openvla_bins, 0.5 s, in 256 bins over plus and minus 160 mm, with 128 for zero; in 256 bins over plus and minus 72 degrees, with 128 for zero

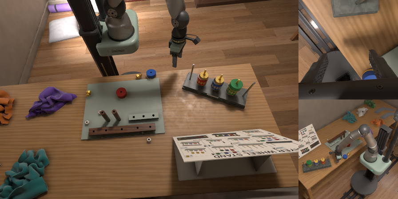R 149 -210 917, 7 60 80, -42 75 -52, 72. Base. Camera 833, -6 -47 -88

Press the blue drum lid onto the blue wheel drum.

128 128 128 128 128 128 167 30 127 128
